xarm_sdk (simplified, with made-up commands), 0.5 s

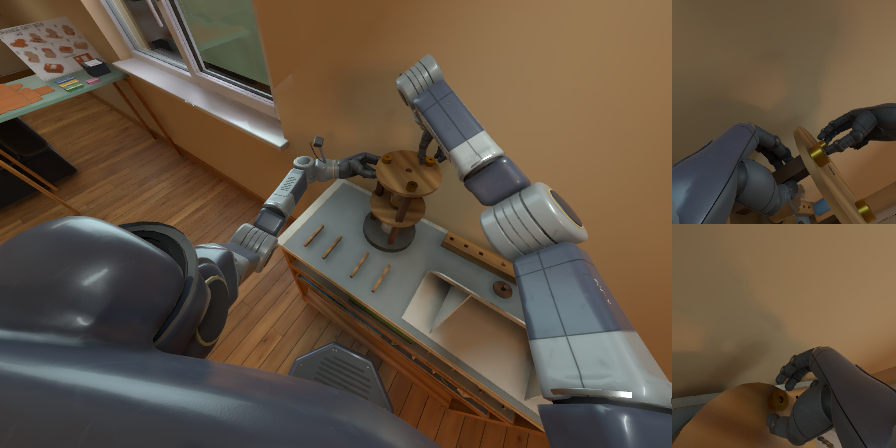R 660 -14 324, 0 0 -100, 65 -76 0, 37, tips 15 21 124, 24 73 126, 6 73 125, -10 40 66, -21 39 60. L 625 102 262, -21 -98 0, -98 21 0, 14, tips 15 -32 124, 25 -61 126, 6 -62 125, -10 -43 56, -22 -42 51. Base. Head 23 55. Camera 102 30 723, 53 22 -82, 39 -92 0
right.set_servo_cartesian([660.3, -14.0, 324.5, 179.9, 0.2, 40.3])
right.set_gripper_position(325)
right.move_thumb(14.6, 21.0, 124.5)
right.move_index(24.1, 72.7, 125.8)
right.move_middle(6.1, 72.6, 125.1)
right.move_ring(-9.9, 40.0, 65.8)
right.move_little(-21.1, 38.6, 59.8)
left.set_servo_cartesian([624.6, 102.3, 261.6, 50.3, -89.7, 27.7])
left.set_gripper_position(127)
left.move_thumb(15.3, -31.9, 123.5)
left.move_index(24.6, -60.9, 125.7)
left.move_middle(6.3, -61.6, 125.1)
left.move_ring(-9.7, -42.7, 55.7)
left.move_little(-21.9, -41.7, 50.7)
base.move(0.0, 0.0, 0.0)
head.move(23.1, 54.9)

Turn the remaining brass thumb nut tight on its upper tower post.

right.set_servo_cartesian([656.0, -2.4, 355.2, 180.0, 0.2, 53.2])
right.set_gripper_position(327)
right.move_thumb(14.8, 20.8, 124.5)
right.move_index(24.2, 72.8, 125.8)
right.move_middle(6.1, 72.7, 125.1)
right.move_ring(-10.0, 40.0, 65.9)
right.move_little(-20.7, 38.6, 59.8)
left.set_servo_cartesian([624.5, 102.4, 262.0, 27.9, -89.8, 50.1])
left.set_gripper_position(0)
left.move_thumb(17.3, -54.9, 115.5)
left.move_index(21.4, -46.7, 120.4)
left.move_middle(5.7, -51.9, 121.2)
left.move_ring(-10.7, -42.3, 55.9)
left.move_little(-21.6, -41.7, 50.7)
base.move(-0.1, -0.1, 0.0)
